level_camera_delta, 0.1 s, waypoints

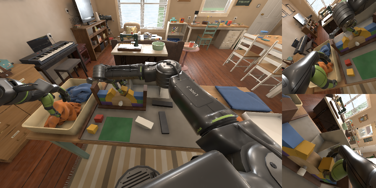R -122 427 470, 35 94 -3, 6 0 100, 40, tips 14 19 124, 23 73 125, 6 74 126, -10 43 55, -22 42 51. L -323 309 236, -1 100 -1, 15 0 -99, 62, tips 15 -8 125, 24 -85 125, 6 -85 126, -10 -40 66, -21 -39 60. Base. Head -20 45. Camera 1386, 0 71 71, 100 0 0

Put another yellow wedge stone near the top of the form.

R502505501500500500486t501518497i499492499m500492498r500499500l501500501 L500500500501500499501t500501500i500500500m500499500r500500500l500500500 B500500500 E503500
